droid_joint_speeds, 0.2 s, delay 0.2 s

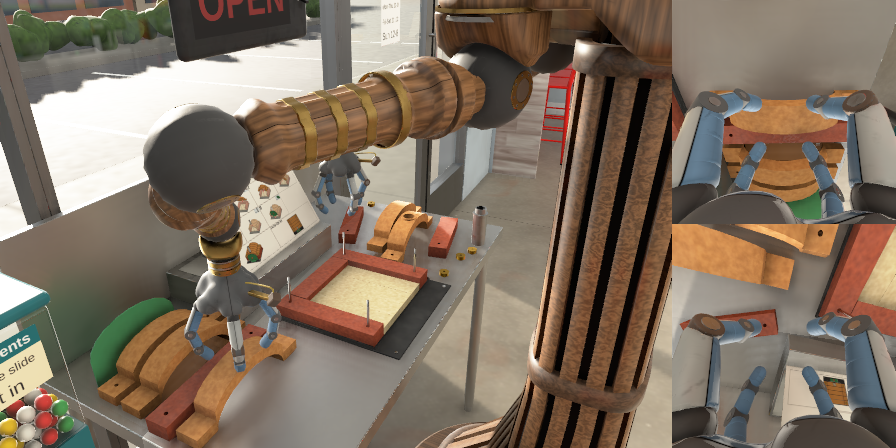R joints 55 71 -101 107 69 -86 -4, 626 -246 145, -1 0 -100, 52 85 0, 93, tips 0 -56 179, 56 0 178, 0 56 179, -56 0 179. L joints 72 92 -125 120 72 -59 8, 499 404 114, 0 0 -100, -72 70 0, 91, tips 0 55 179, 55 0 179, 0 -55 179, -55 1 179. Torso joints 452. Base. Camera -125 1025 787, 47 -77 -43, -86 -50 -4

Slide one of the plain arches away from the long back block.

[0.21, 0.03, 0.00, -0.28, 0.03, 0.12, -0.67, 0.53, 0.000, 0.000, 0.000, 0.000, 0.000, 0.000, 0.000, 0.000, 0.000, 0.000, 0.000, 0.000, 0.00, 0.00, 0.00, 0.00, 0.00, 0.00, 0.00, 0.53, 0.000, 0.000, 0.000, 0.000, 0.000, 0.000, 0.000, 0.000, 0.000, 0.000, 0.000, 0.000, 0.000, 0.000, 0.000, 0.00]
